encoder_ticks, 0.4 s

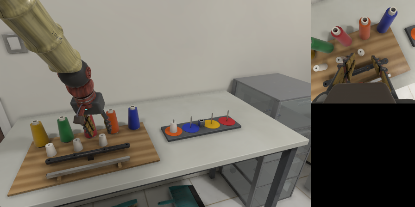R joints 19 -15 39 112 1 20 -1, 501 -157 107, 37 -12 -92, -31 -95 0, 56. Torso joints 104. Camera -155 -194 506, 87 -25 -43, -29 -96 -2
2262,1879,2496,3326,2058,2277,2032,56,104

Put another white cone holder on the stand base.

2257,1888,2502,3322,2058,2267,2042,56,104
